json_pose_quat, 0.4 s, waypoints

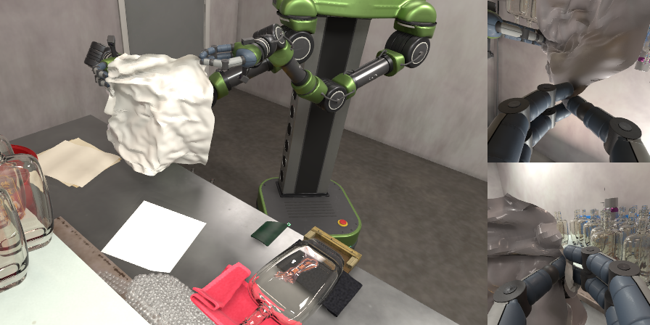R 457 -791 1066, 100 0 7, 0 -100 0, 0, tips 0 -5 145, 12 3 146, -12 2 147. L 460 -546 1123, 34 -94 -8, 94 34 -9, 0, tips 0 3 145, 12 -4 147, -12 -3 147. Camera 1350 -570 1403, -83 13 -55, 11 99 7
{"right": {"position": [0.457, -0.791, 1.066], "rotation": [0.001, 0.680, -0.001, 0.733], "gripper": 0.000, "thumb": [0.000, -0.005, 0.145], "index": [0.012, 0.003, 0.146], "middle": [-0.012, 0.002, 0.147]}, "left": {"position": [0.460, -0.546, 1.123], "rotation": [0.538, 0.395, 0.617, -0.415], "gripper": 0.000, "thumb": [0.000, 0.003, 0.145], "index": [0.012, -0.004, 0.147], "middle": [-0.012, -0.003, 0.147]}}

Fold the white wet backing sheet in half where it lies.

{"right": {"position": [0.456, -0.791, 1.066], "thumb": [0.000, 0.017, 0.133], "index": [0.012, -0.012, 0.138], "middle": [-0.012, -0.016, 0.137]}, "left": {"position": [0.461, -0.546, 1.123], "thumb": [0.000, -0.020, 0.131], "index": [0.012, 0.016, 0.137], "middle": [-0.012, 0.017, 0.137]}}
